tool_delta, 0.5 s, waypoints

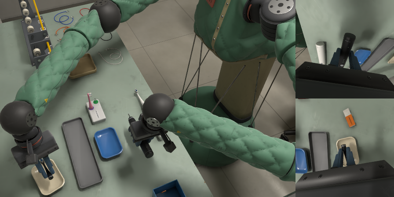R -297 803 402, 16 96 -24, -81 -1 -59, 11. L -16 802 508, -21 96 16, -90 -13 -41, 27. Camera 869, 0 76 65, 100 0 0

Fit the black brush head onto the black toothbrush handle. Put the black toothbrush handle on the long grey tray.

R458363436482499513489 L502548447488505505473
